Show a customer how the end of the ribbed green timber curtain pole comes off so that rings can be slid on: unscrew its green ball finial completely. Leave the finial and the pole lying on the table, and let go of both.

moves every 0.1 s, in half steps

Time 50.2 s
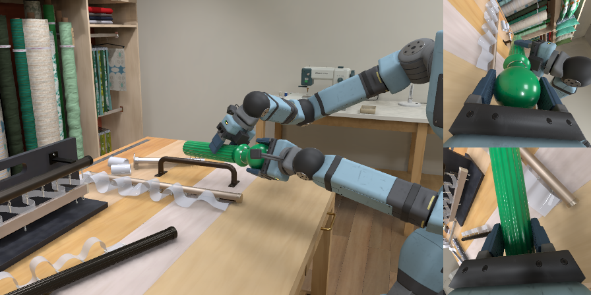C516 R496590552443581512573544552049e571575631 L521583522439514578525410536072e633591432

L502500500565484415500
L502500500565484415500
L502500500565484413500
L502500499565484413500
L504500499565484415500
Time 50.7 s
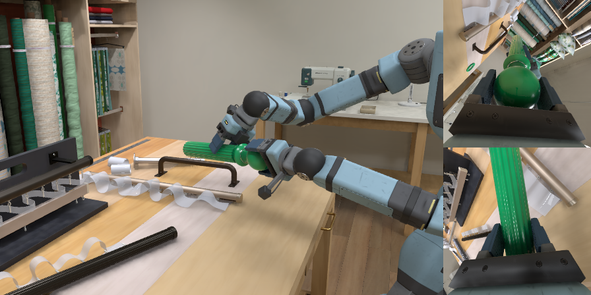C516 R496590552443582512574544551049e571575631 L521583522438514577448419473072e635596437

L505498497565484415500
L505498497565484413500
L505498497567486416500
L505500497567486416500
L505498497561488421500
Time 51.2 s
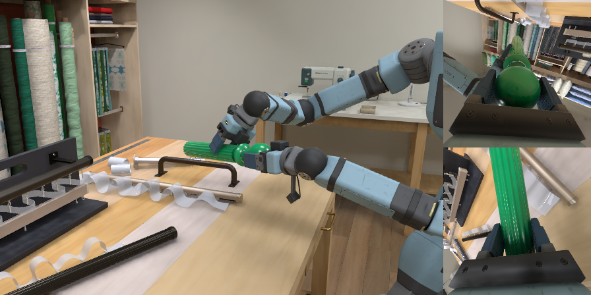C516 R496590552444582513574544551049e571575631 L521583521438515577423508436072e638601444

L505498497539492452500
L505498497514498485500
L503498497502502499500
hold
L503496497494502507512
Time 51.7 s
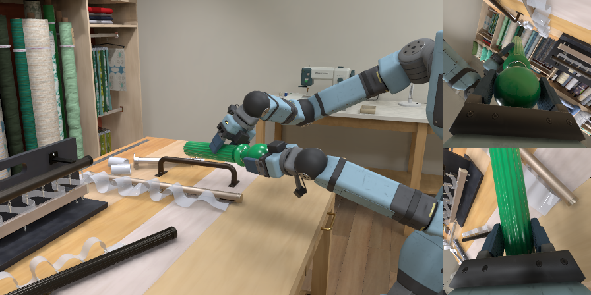C516 R496590552443581513574544551049e571575631 L521583521438515577427526436072e639602447

L503496497470508536500
L502498499446516569500
L502498499435518585500
L500500500433518586500
L499500504433516584500
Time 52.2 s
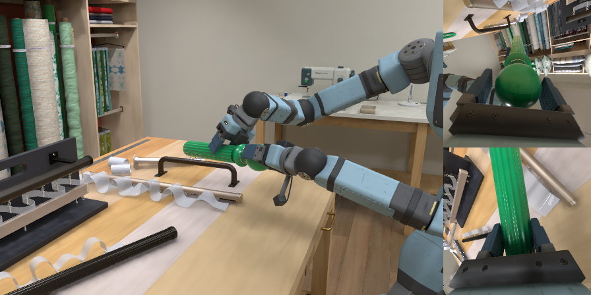C516 R496590552443581513574544551049e571575631 L522583521438515577431444455084e637598440

L499500504433516584500
L500500502433516584500
L498500500433516584500
L498498500433516584500
L500498500433516584500
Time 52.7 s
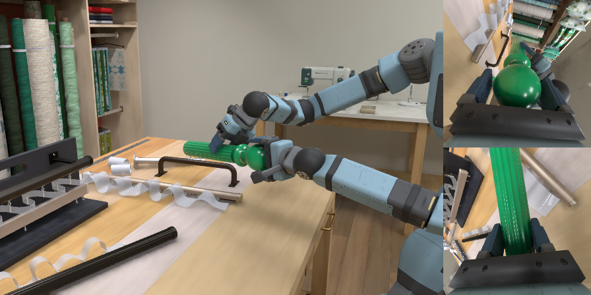C516 R496590552443581513574544551049e571575631 L521583522438515577489401510084e633593434

L502500500433518584500
L502500500433518584500
L500500498433516584500
L500498500433516586500
L502498500433516584500
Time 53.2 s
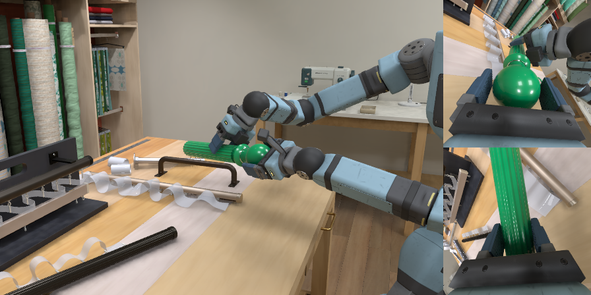C516 R496590552443581513574544551049e571575631 L521583522438515577562448559084e631589429

L502500500433516584500
L500500500433516584500
L500500500433518584500e499496498
L500498498433518584500
L502498500433516584500
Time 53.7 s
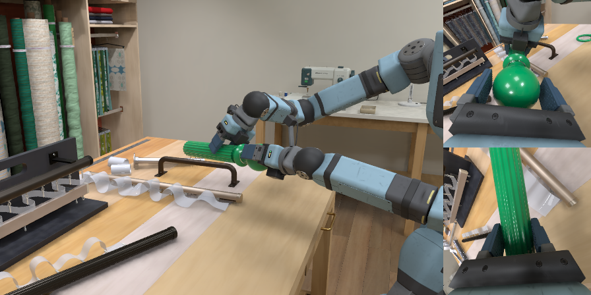C516 R496590552443581513574544551049e571575631 L521583522438515577570555545084e630586427

L502498500433516584500
L500500500433516584500
L500500498433518584500
L500500498443516572460
L500500500490502514460
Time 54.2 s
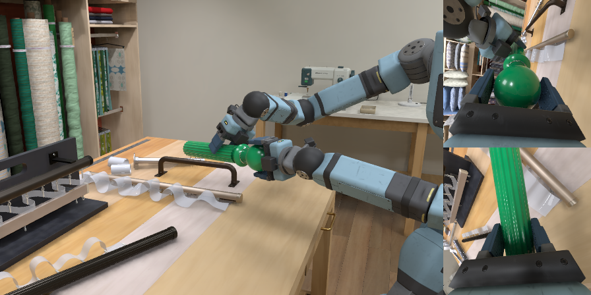C516 R496590552443581513574544551049e571575631 L521583522438515577515599493073e629584426

L502500500541490451460
L502498500563484421490e504508507
L502498500567484416490
L502500500567484414490
L502500500567484414500
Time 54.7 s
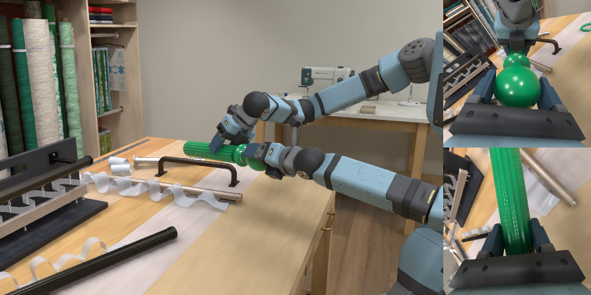C516 R496590552443581513574544551049e571574631 L521583522438515577569558543072e630586427

L500500500567484416500
L500500500567484416500
L502500500567482416500
L502500500565482415500
L502500500567484416500
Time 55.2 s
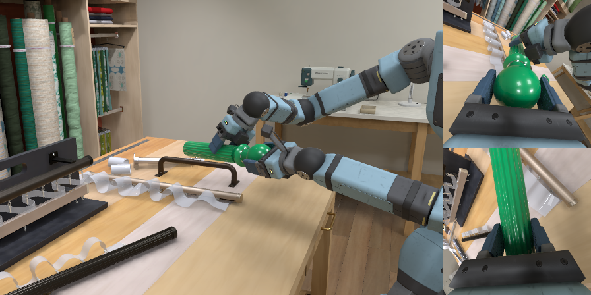C516 R496590552443581513574544551049e571574631 L521583522438515577563451560072e631588428

L500500500567484416500
L500500500565484415500e506516516
L500500500565484415500
L502500500567482416500
L502500500565484415500
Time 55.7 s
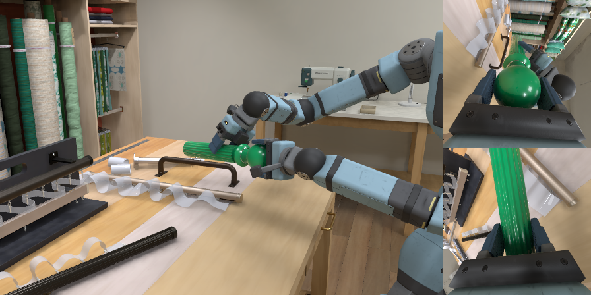C516 R496590552443581513574544551049e571575631 L521583521438514577492401512072e634593433

L502500500565484415500
L502500499565484413500
L502500499565484413500
L502500499565484415500
L505500497565486415500
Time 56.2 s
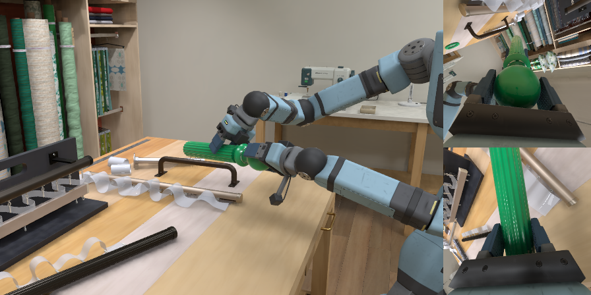C516 R496590552443581513574544551049e571575631 L521583521438514577429449452072e636597438

L505500497567486416500
L505498497567486416500
L505498497561488421500
L505498497539492450500
hold
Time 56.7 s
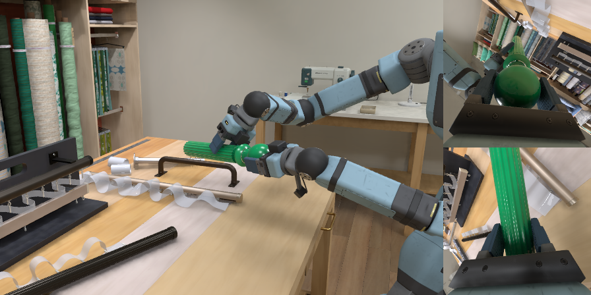C516 R496590552443581513574544551049e571575631 L522583521438515577428526436072e639602446

hold
hold
L502498499472510536513
L502498500443516572500
L502498500433518586500
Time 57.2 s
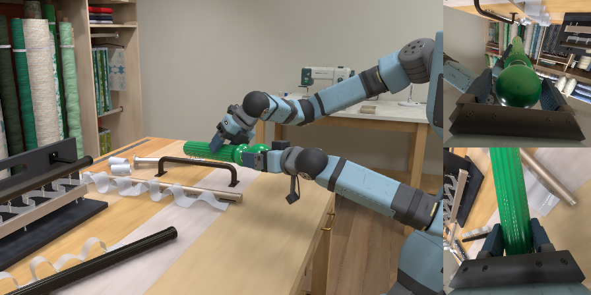C516 R496590552443581513574544551049e571575631 L522583521438515577422482441085e638600443

L500498500433518586500
L500498502433516584500
L500500502433516584500
L500500502433516584500
L500500502433516584500
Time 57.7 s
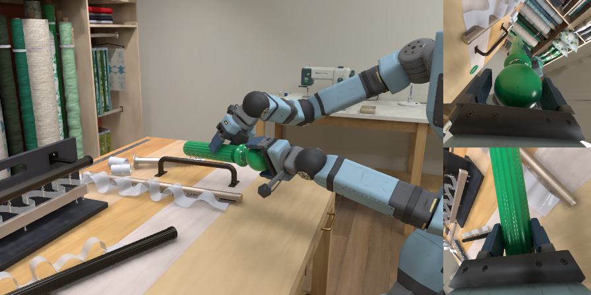C516 R496590552443581513574544551049e571575631 L522583521438515577458411483085e635595435

L500498500433516584500
L500498500433518584500
L500500500433518584500
L500500500433516584500
L500500498433516586500
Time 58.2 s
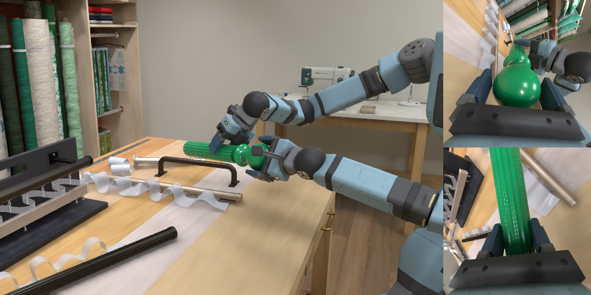C516 R496590552443581513574544551049e571575631 L521583522438515577543425549085e632590430

L502498499433516586500
L502500500433516584500
L500498502433516584500
L500498500433516584500
L502500499433518584500
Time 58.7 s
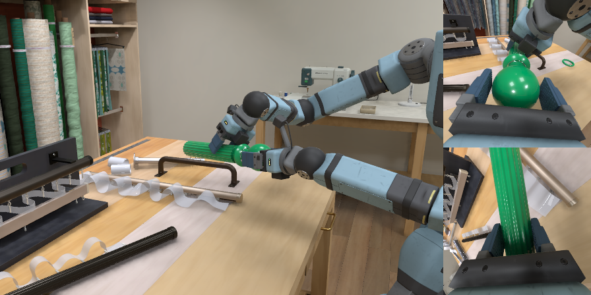C516 R496590552443581513574544551049e571575631 L521583522438515577578518560085e630586427

L500500498433518584500
L500500500433516584500
L502500500433516584500
L502500500433516584500
L500498500433516584500
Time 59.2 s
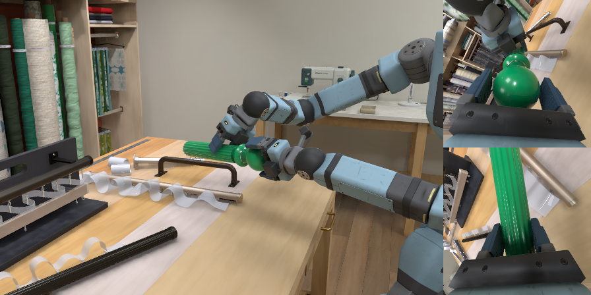C516 R496590552443581513574544551049e571575631 L521583521438515577542589517085e630584425

L500498500443514572460
L502500500491504512460
L502500500542492449460
L500498500563484421460e504510507
L500498500567484416490
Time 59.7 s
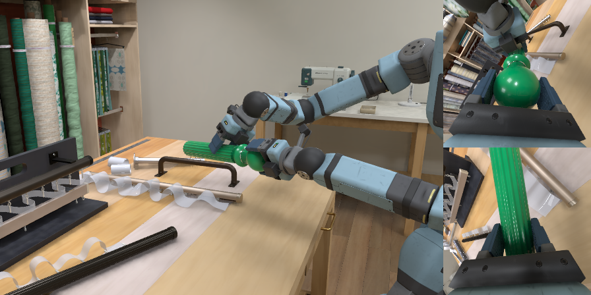C516 R496590552443581513574544551049e571575631 L521583521438515577553581527072e630585426

L502500500567484414490
L502500500567482414490
L502500500567484416500
L500500500567484416500
L502500500567484416500
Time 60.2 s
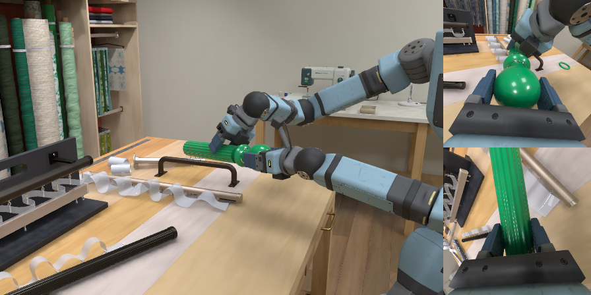C516 R496590553443581513574544551049e571575631 L521583521438515577577490563072e631587427

L502500500567484416500
L502500500567484416500
L502500500565484415500
L502500500565484415500
L502500500567484416500
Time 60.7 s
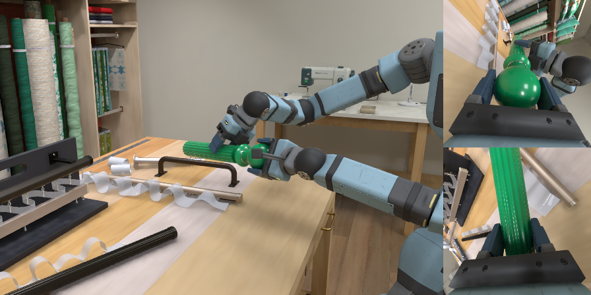C516 R496590552443581513574544552049e571575631 L522583521438515577532415542072e632590429

L502500500567484416500
L502500500565484415500e509518521
L502500500565484415500
L502500499565484415500
L502500499565484413500
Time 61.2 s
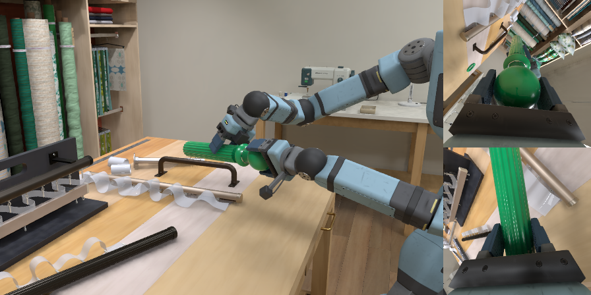C516 R496590552443581512574544551049e571574631 L522583521438514577454413479072e635595435

L504500499567484414500
L504498499567486416500
L505498497565486415500
L505498497565486415500
L505498497561488421500
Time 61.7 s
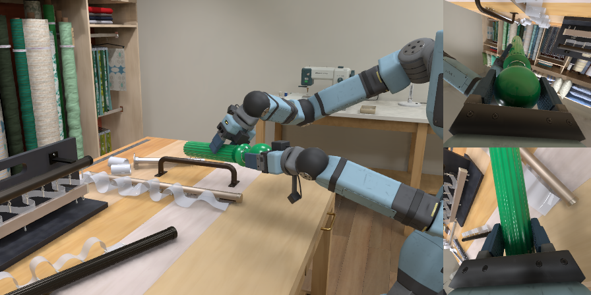C516 R496590552443581513574544551049e571575631 L522583521438515577422498437072e638600442

L505498497539492452500
L505498497514498485500
hold
hold
L502496499472510536513
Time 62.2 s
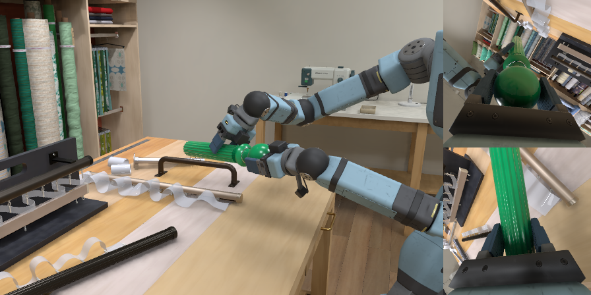C516 R496590552443581513574544551049e571575631 L522583520438515577428526436072e639602445

L502496499443516572500
L502498500433518586500
L502498500432518588500
L500498500431518586500
L500500502431518584500
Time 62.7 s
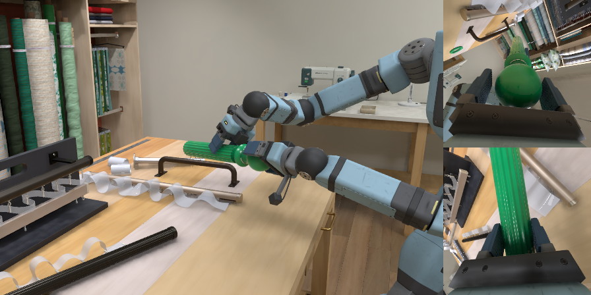C516 R496590552443581513574544551049e571575631 L522583521438515577439428466085e636597437

L498498501433518584500
L498500501435516585500
L500500500433516584500
L502500500433516586500
L502498500433516586500
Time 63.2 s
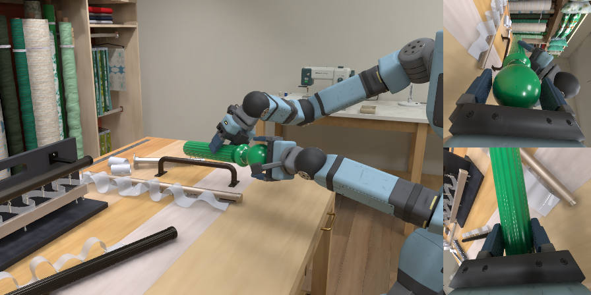C516 R496590552443581513574544551049e571574631 L522583521438515577505403523085e633592431

L502500500433516584500
L500498498433516584500
L500498500433518584500
L500500500433518584500
L500498500433516584500
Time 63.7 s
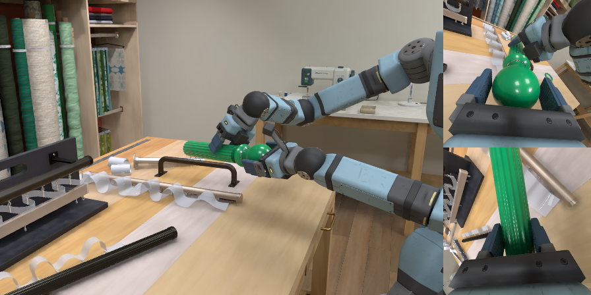C516 R496590552443581513574544551049e571575631 L522583521438515577574477563085e631587428

L502500500433516584500
L502500500433516584500
L500500498433516584500
L500498500433518584500
L500498500433518584500
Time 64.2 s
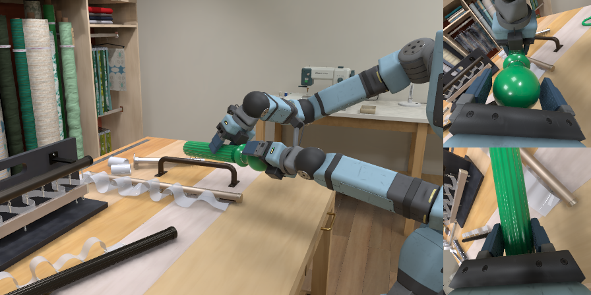C516 R496590552443581513574544551049e571575631 L522583521438515577561571535085e630585425

L502500500433516584500
L502500500435516585500
L502498500442514574460
L500500500490502514460
L500500500540490448460
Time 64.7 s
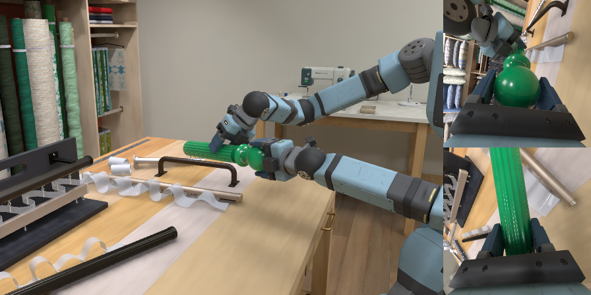C516 R496590552443581513574544551049e571574631 L522583521438515577519598497073e630584425

L502500500564486419490
L502500500567484414490
L502500500567484416490
L502500500567484416500
L502500500567484416500
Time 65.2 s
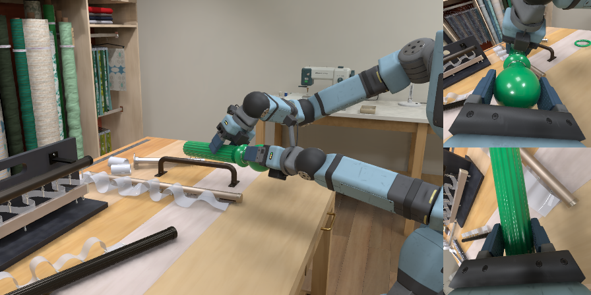C516 R496590552443581514574544551049e571574631 L522583521438515577577531556072e630585425

L500500500567484416500e506512510
L502500500567484416500
L502500500567484416500
L502500500567486416500
L502500500567484416500
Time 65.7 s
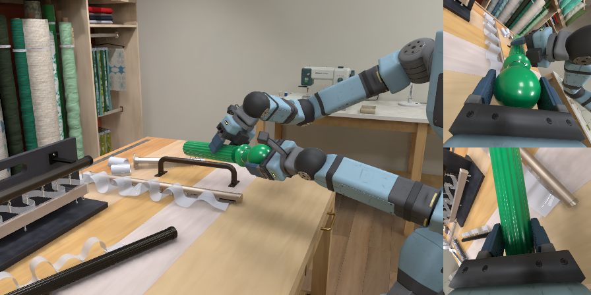C516 R496590553443581513574544552049e571574631 L522583521438515577552435554072e632588428

L502498500567484416500
L502498500567484416500
L502500500567484416500
L502500500567484416500
L502500500567484416500
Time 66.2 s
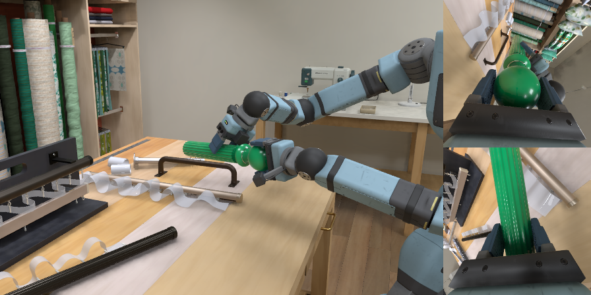C516 R496590552443581512574544552049e571574631 L522583521438515577476403499072e634592431

L502500499567484416500
L502498499565484415500
L504498499565484415500
L505498497567484414500
L505498497567486416500
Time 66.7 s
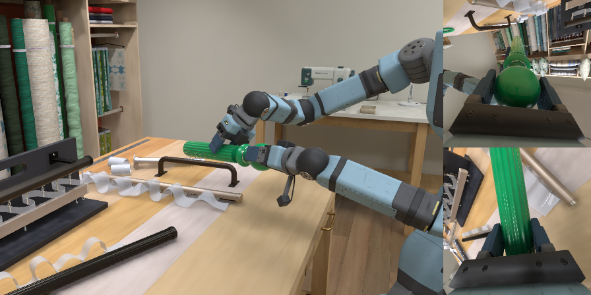C516 R496590552443581513574544551049e571574631 L523583520438515577423468445072e637597437

L502498499567484416500
L500498498563484421500
L500498498539490452500
hold
L502498500502500499500
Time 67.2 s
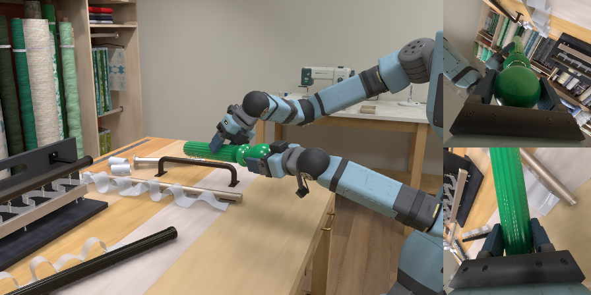C516 R496590552443581513574544550049e571575631 L523583520438515577427526437072e639601443

hold
L503498497
L513494483
R500498502 L524494471494500507500
R493496519504496501500 L518494478472506536500
